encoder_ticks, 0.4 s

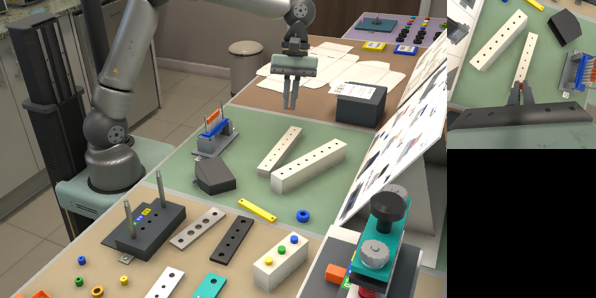R joints -70 26 -51 90 -2 78 -90, 480 197 109, 5 -38 -92, -93 -35 9, 6. Torso joints 352. Camera 824 -751 623, -42 73 -54, 88 46 -6
1250,2347,1473,3073,2023,2938,1028,6,352

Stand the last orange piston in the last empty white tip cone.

1086,2321,1419,3161,1850,3010,1203,0,352
